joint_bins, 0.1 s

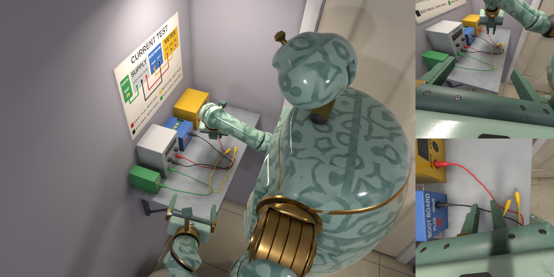R joints 8 8 -8 115 46 -155 143, 373 -320 89, 9 -43 -90, -98 -20 0, 23. L joints 7 57 -45 133 -107 26 -61, 296 69 190, 27 -91 -32, -95 -21 -21, 110. Torso joints 439. Base. Camera 67 514 993, 26 -64 -72, -93 -38 0

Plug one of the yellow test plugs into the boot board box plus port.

128 116 138 126 120 121 142 54 128 128 128 128 128 128 128 255 128 128 128 128
